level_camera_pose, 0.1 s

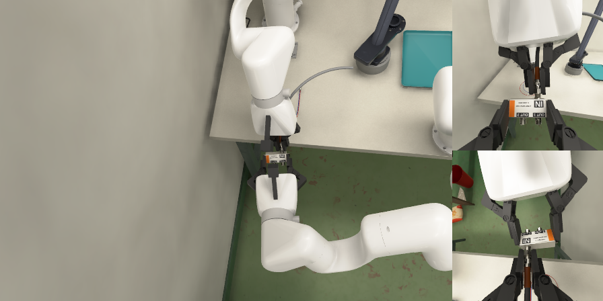R -62 1045 423, 9 93 -37, -98 16 15, 10. L -78 1074 370, 0 28 96, 100 0 0, 54. Camera 1247, -18 92 36, 98 19 0
R484761356509593463402516515010 L481769342500528596600500500054

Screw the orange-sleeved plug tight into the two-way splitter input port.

R484762356528585456427549548000 L481768342502527596600500498045
